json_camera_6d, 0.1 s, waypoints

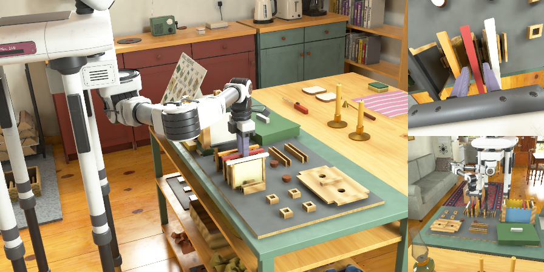R 133 51 1592, 7 92 39, 34 35 -87, 28. Base. Camera 807, -7 -92 -39
{"arm": {"position": [0.133, 0.051, 1.592], "rotation": [0.939, -0.196, 0.284, 0.337, 0.348, -0.875], "gripper": 0.028}, "base": [0.000, 0.000, 0.000]}

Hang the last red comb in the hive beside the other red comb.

{"arm": {"position": [0.134, 0.060, 1.596], "rotation": [0.940, -0.199, 0.276, 0.331, 0.348, -0.877], "gripper": 0.028}, "base": [0.000, 0.000, 0.000]}
